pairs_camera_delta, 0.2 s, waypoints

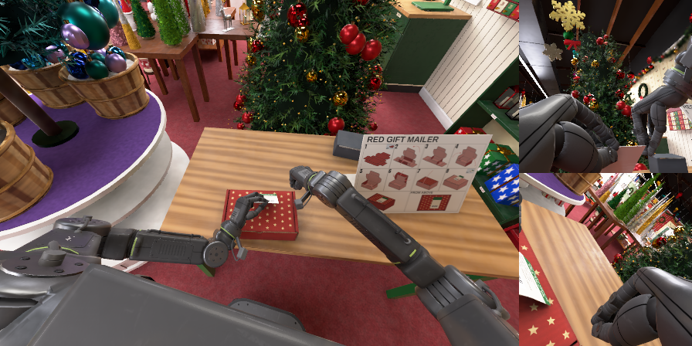R 116 41 657, -4 44 90, -40 -83 39, 0, tips 12 33 104, 17 41 105, 4 41 105, -10 42 102, -23 44 92. L 16 91 606, 81 -17 56, 10 98 17, 0, tips 11 -35 103, 18 -42 104, 2 -43 103, -9 -37 47, -18 -35 42. Base. Head 15 52. Camera 684, 0 -62 -78

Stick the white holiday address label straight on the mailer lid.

R: position x=+0 y=+0 z=+0 thumb thumb_x=+1 thumb_y=+4 thumb_z=-1 index index_x=+1 index_y=+0 index_z=+0 middle middle_x=+0 middle_y=-1 middle_z=+0 ring ring_x=+0 ring_y=+0 ring_z=+0 little little_x=+0 little_y=+1 little_z=+0 | L: position x=+0 y=+17 z=+3 thumb thumb_x=+6 thumb_y=-25 thumb_z=-13 index index_x=-3 index_y=+15 index_z=-9 middle middle_x=+2 middle_y=+11 middle_z=-7 ring ring_x=+0 ring_y=+1 ring_z=+0 little little_x=+0 little_y=+0 little_z=+0 | base forward=+0 left=+0 turn_left=+0.0
